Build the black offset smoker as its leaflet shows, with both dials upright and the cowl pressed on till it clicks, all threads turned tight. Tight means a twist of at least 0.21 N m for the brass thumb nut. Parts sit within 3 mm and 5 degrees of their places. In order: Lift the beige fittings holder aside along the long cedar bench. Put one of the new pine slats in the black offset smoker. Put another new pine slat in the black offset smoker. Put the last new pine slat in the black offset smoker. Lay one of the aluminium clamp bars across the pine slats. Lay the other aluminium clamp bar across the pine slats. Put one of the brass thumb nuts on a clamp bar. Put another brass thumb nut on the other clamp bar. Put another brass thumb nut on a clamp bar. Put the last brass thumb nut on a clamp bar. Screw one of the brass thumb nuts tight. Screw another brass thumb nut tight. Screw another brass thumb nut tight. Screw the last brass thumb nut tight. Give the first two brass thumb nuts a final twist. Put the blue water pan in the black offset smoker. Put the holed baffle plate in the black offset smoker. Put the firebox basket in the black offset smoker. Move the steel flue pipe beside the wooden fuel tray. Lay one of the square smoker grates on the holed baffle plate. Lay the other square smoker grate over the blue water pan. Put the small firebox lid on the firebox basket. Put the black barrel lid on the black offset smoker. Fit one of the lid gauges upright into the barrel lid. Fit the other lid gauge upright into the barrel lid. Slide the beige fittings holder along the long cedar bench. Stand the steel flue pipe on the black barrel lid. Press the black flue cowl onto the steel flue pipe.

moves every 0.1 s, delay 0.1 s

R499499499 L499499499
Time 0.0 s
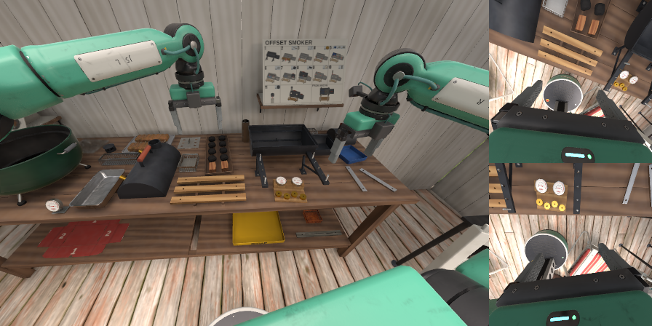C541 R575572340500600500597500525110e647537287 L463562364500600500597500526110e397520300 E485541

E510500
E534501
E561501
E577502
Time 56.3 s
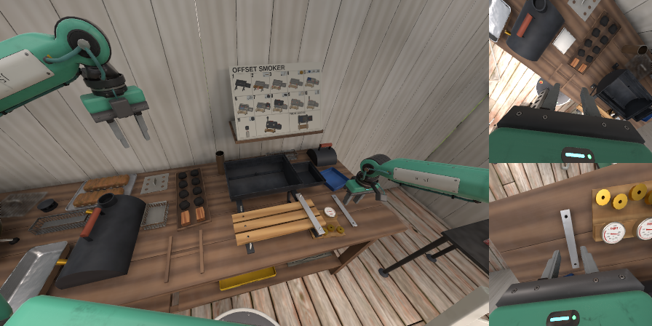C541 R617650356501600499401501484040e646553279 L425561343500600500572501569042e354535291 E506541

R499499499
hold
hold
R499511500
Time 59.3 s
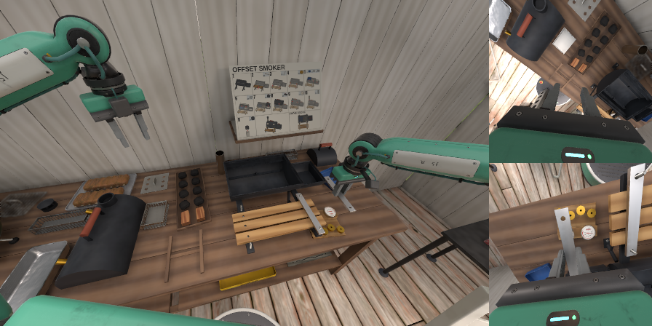C541 R589623348501600499402501482021e644540280 L425561343500600500572501569042e355535291 E506541

R447492481499499500500
R447496481e477492526
R447497481500499501500e474492527
R447497481e471493528
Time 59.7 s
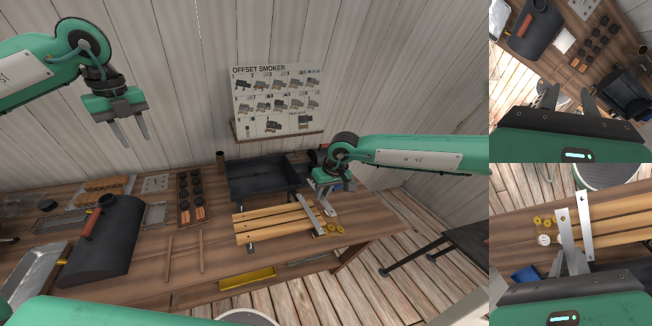C541 R566619341501600499402501481021e636536289 L425561343500600500572501569042e355535291 E506541

R447497480500499501500e469493528
R447497480
R447497481500499501500
R447498481
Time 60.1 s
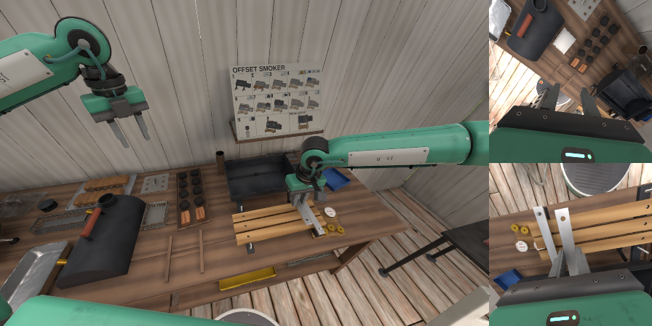C541 R543618333501600499402501479021e624533300 L425561343500600500572500569042e355535291 E506541

R447497481500499500500
R448497481e454496525
R449497481499499501500e452497522
R451497482499499501500
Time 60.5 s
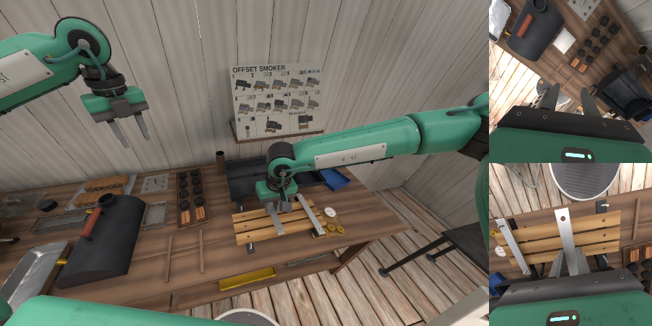C541 R520617326501600499402501478021e605531312 L425561343500600500572501569042e355535291 E506541

R460498485
R471498488
R485498493
hold
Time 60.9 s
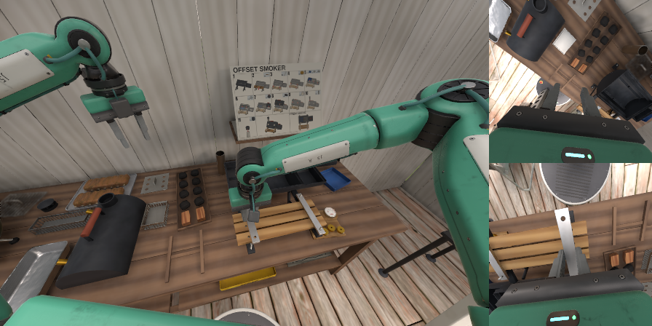C541 R503617320501600499403501477021e589530318 L425561343500600500572500569042e355535291 E506541

hold
hold
hold
hold
